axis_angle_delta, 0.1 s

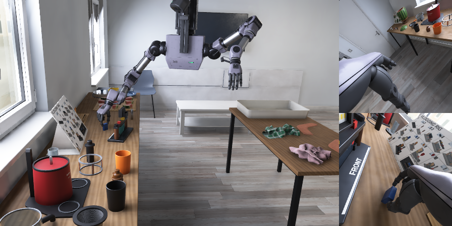R 390 -524 50, 0 -1 -100, 91 -40 0, 27, tips 15 17 124, 23 76 125, 5 43 74, -11 40 66, -27 38 60. L 517 347 406, 0 0 -100, -100 0 0, 96, tips 15 12 123, 26 -105 124, 5 -106 125, -16 -106 122, -40 -102 103. Base. Camera 2341 259 743, -95 -15 -28, -16 99 3

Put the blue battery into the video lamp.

right position: 0.0 0.0 0.0; gripper: 2.3; thumb: 0.0 0.3 0.0; index: -0.1 -0.4 0.0; middle: 0.0 0.0 0.0; ring: 0.0 0.0 0.0; little: 0.0 0.0 0.0
base: 0.0 0.0 0.0
